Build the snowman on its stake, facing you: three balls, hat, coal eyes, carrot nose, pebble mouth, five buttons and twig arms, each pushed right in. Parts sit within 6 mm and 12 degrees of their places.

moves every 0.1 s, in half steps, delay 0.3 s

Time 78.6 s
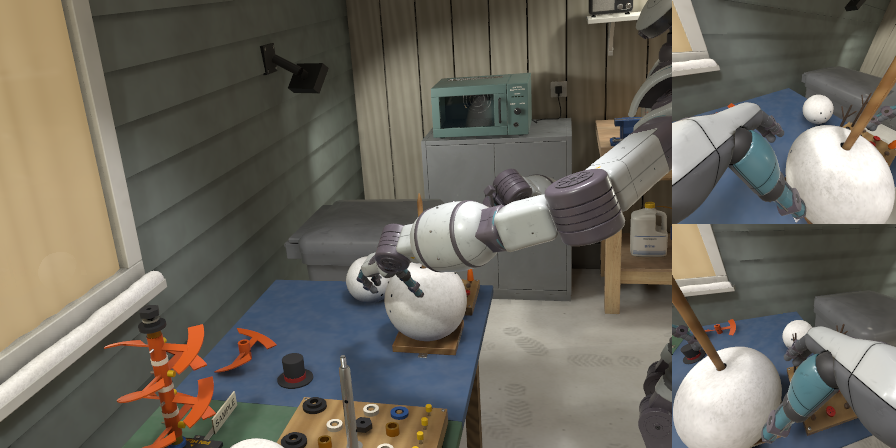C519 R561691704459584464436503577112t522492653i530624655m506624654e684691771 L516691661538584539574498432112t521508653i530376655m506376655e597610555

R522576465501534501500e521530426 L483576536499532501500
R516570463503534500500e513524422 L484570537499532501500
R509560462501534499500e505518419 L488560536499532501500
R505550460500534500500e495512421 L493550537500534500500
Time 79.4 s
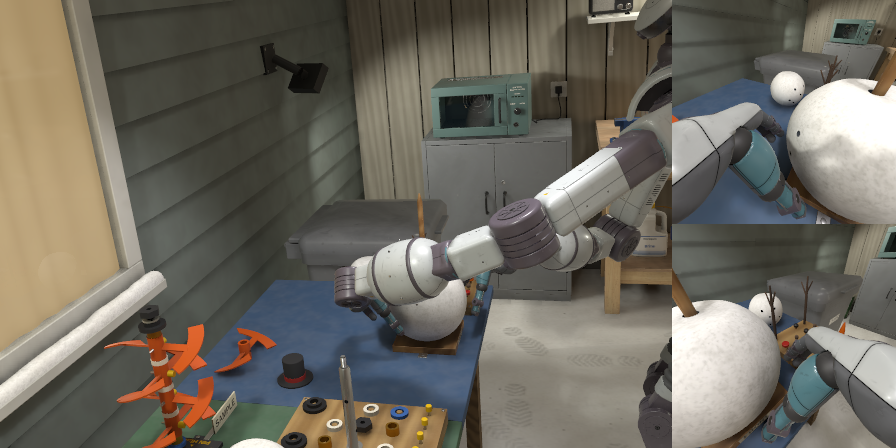C519 R567717691447584486479502598112t522492653i530624655m506624654e688700742 L510717674552584518535499406112t521508653i530376655m506376655e580632592

R498512465500534497500e446476452 L502512535499534501500
R498504465500532497500e449476452 L502506532500534500500
R496498475500524500500e458476463 L499498527500526500500
R500500483500516500500e471484475 L502500518497518500500
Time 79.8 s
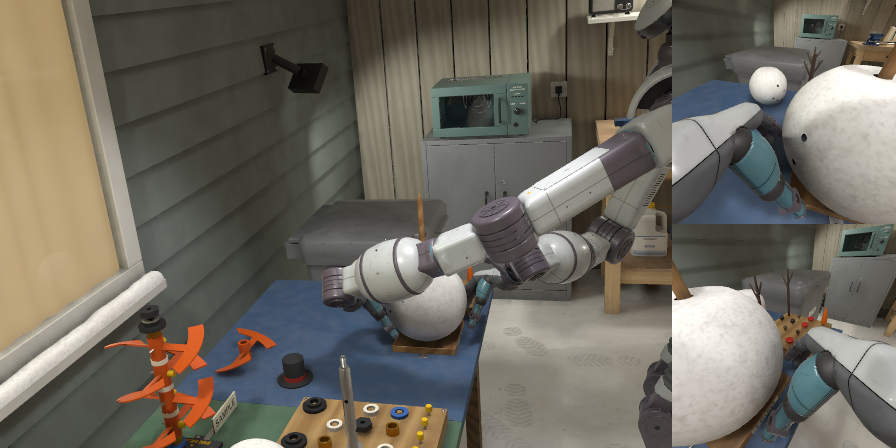C519 R566721684445584499502502600112t522492653i530624655m506624654e678697733 L511721681554584505512498401112t521508653i530376655m506376655e575635611

R500498492499508499500e483490489 L502498510
R501500496
L500500497500500500500
R500500500500500500500
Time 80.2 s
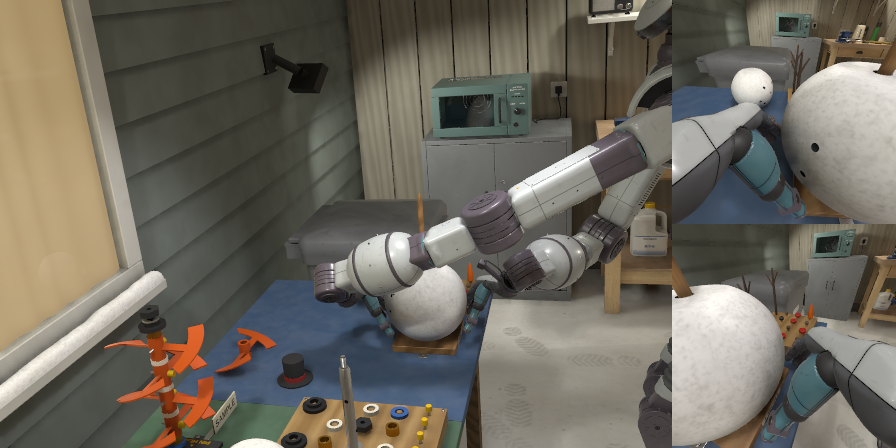C519 R566721681445583506515502599112t522492653i530624655m506624654e672693727 L511721685554584497498498400112t521508653i530376655m506376655e573635624

hold
R496498502t500502500i500497500m500496500 L501500501t500496500i500503500m500503500
R489498503t500504500i500495500m500495500e483490506 L506500500t500495500i500505500m500505500
R485496505m500495500e475486512 L510500498t500495500
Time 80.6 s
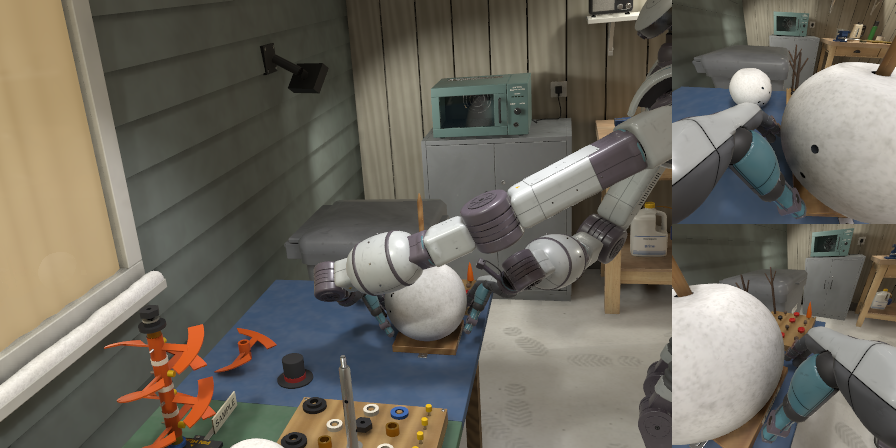C519 R566721680446584506515503599112t522492653i530624655m506624654e672693727 L511721685554584497498498400112t521508653i530376655m506376655e573635624

R486498503t500503500i500497500m500497500e475484515 L510500495t500499500i500499500m500501500
R489500500i500499500e478486512 L511502497t500494501i500503501m500502500
R487500502t500508501i500495501m500497500e476486511 L513500501t500499500i500501500
R486500503t500501500i500499500m500499500e478486509 L514500500t500497500m500501500
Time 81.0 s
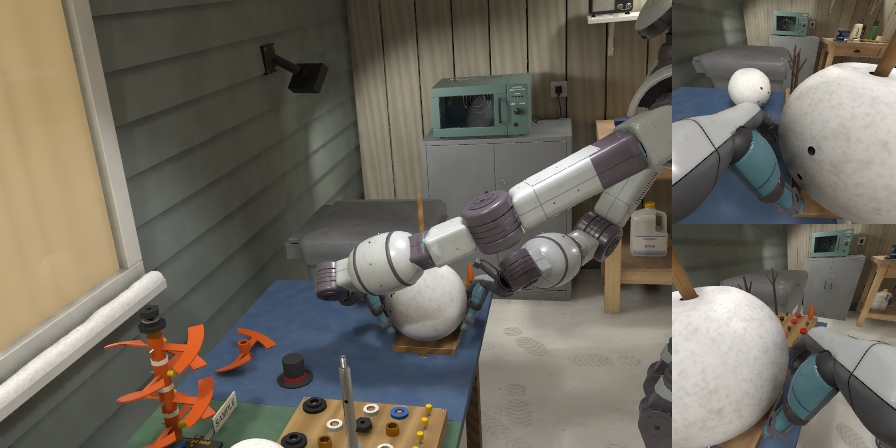C519 R563720681446584506515502599103t522496654i530619655m506619654e668691729 L513721685554584497498498400103t521503653i530380655m506380655e574635621

R487500502t500503500i500498500m500498500e478486509 L513500498t500494500i500503500m500502500
R486498500500500500500t500497499i500502499m500501500e478482509 L513498498t500502500i500500499m499500500
R486500500e478482509 L514500500m499500500
R484498502i501502500e476482508 L517500500t502504500i502500500m500499500
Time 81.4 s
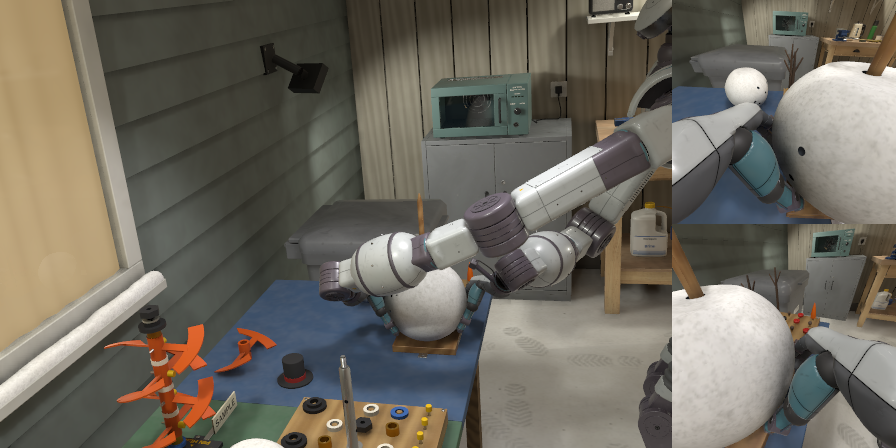C519 R561720681446584506515502599097t521499654i529616655m506617654e664688731 L515721685554584497498498400098t521500653i529382655m506382655e574635616

R483496503e476482508 L520502499t503502500
R483494503t505500500i503499500e476482508 L518498498t505500500i503503501
R486490503t507501501i504497501e478482509 L514494500t507499500i504505501
R490486502t510502501i504496501e478482509 L514490500t507497501i504506502m500501500
